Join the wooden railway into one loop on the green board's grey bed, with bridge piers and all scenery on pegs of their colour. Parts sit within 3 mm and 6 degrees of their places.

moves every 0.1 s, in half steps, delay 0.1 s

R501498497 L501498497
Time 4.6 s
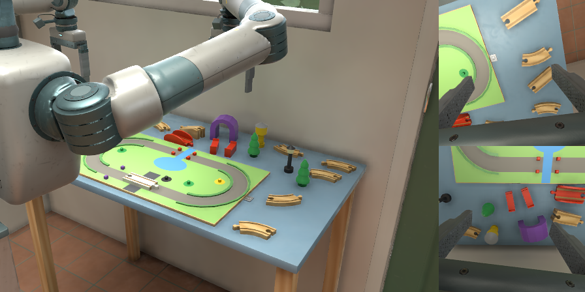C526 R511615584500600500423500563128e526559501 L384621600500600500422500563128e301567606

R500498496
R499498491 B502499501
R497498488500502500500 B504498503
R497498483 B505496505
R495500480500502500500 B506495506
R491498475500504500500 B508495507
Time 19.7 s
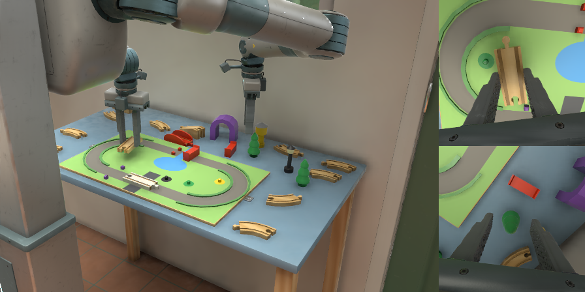C526 R530648582500600500508500600062e561557506 L435661569500600500590500457038e384552621

R573486511500548500500 L565500391498598501500e636518465
R572500513500546500500 L565500391500598500500e631522456
R572518513501546497500 L565502391500598500500e634514448
R572540513501548497500 L565504391499600498500e643500437
R571560512501548497500 L565506391499600498500e645490428
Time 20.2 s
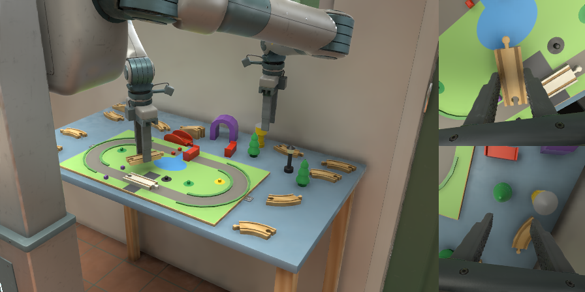C526 R546650585500600500541500591062e562558505 L450662546500600500538500408038e414555611

R569574512500546500500 L566506393499600498500e641484418
R564576510500542500500 L566508393500598500500e622500416
R550572508502534499500 L561510398500594500500e595520419
R536560506501524497500 L557512402498588501500e564546429
R517540503 L544510423499570498500e535554447
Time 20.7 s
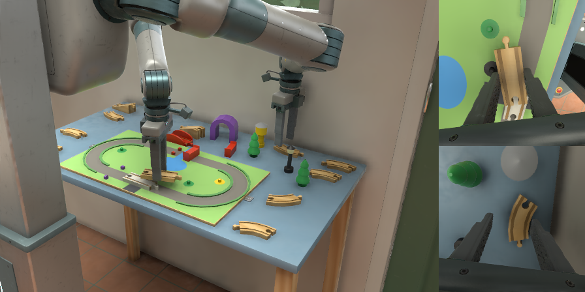C526 R559666588499600500566501575062e556566508 L464664524500600500469500405038e439556594

R505518502501506497500 L530510445499550498500e513554466
L515508471499528498500e501538482
Le497520493
L500500496
hold
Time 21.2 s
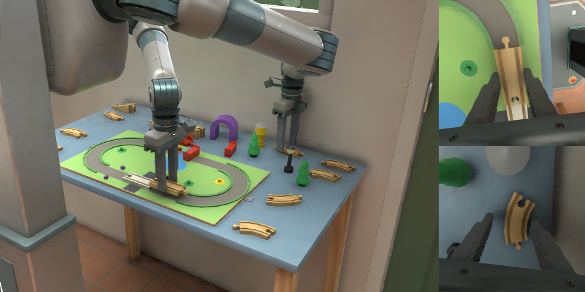C526 R560668588500600500568500574062e555568509 L468666517500600500448500414038e441564589

hold
hold
R497496499
L496498500
R496494500 L494500501
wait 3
R496498500500500500506 L500500500
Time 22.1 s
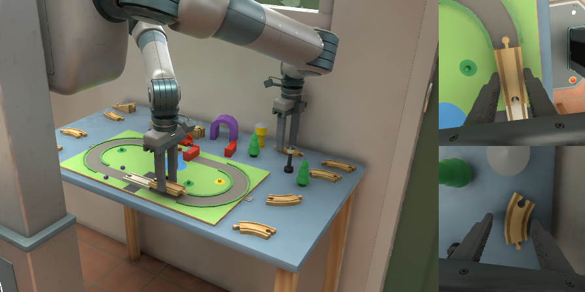C526 R559668588500600500568500574062e555567509 L468666517500600499448500414038e440564589

L500504500503502501500
R495496498 L500510500
R497498497 L499514498
R497510497 L497518499
R497522497 L496518500
